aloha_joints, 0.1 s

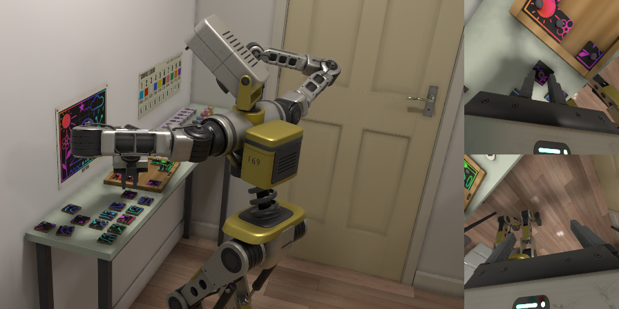R joints -4 107 34 131 -57 100 -131, 269 -300 257, 0 0 -100, 0 -100 0, 110. L joints 101 63 -117 132 -108 62 -142, 361 200 45, 21 -14 -97, -57 -82 0, 26. Torso joints 354. Base. Camera -942 1292 904, 57 -72 -39, -76 -65 9
[1.762, 1.107, -2.037, 2.310, -1.877, 1.085, -2.478, 0.24, -0.064, 1.872, 0.593, 2.280, -0.995, 1.743, -2.279, 1.00, 0.354, 0.000, 0.000, 0.000]

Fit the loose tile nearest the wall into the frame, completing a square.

[1.813, 1.168, -2.006, 2.332, -1.811, 1.134, -2.497, 0.24, -0.064, 1.872, 0.593, 2.280, -0.994, 1.742, -2.278, 1.00, 0.354, 0.000, 0.000, 0.000]
